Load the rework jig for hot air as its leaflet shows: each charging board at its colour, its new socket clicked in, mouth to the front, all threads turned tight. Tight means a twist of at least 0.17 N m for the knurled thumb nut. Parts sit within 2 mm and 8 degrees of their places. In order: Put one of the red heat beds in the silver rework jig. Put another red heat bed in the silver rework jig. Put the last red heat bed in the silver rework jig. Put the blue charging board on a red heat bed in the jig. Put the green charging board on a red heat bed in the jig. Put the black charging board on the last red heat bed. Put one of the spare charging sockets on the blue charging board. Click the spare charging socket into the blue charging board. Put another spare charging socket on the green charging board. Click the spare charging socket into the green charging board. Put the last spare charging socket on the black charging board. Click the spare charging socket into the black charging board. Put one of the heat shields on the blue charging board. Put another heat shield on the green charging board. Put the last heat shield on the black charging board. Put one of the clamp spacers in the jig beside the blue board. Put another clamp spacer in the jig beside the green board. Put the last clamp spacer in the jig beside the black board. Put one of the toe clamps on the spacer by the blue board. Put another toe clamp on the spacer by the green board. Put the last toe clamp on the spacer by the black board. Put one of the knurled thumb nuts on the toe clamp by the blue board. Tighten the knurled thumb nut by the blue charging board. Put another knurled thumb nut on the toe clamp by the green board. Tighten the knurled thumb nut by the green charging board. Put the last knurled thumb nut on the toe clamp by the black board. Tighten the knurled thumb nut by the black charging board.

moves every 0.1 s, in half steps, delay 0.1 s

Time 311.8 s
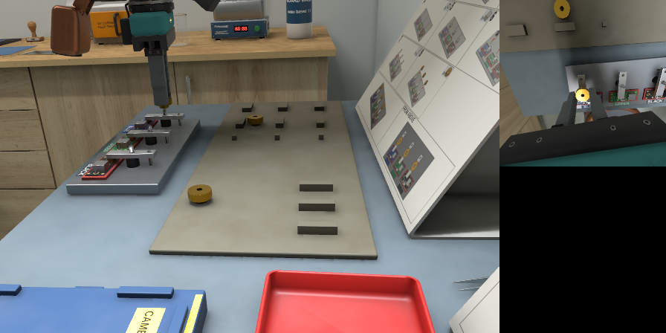C523 R466544423500600500504500400024

R498510499
R498510499
hold
hold
R498500499
hold
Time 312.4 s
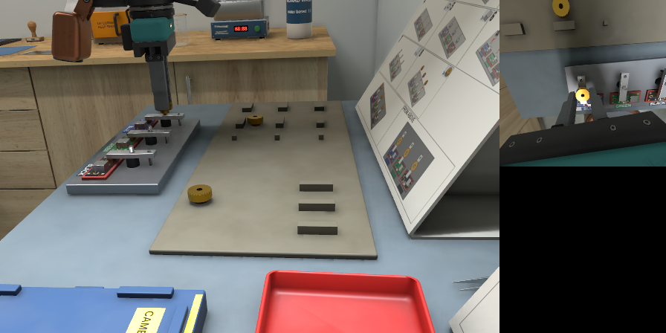C523 R466546423500600500504500400024

hold
R498500499500544500504
R498500499500590500500
R498500499500628500500
R498500499500636500500
R498500499500638500500
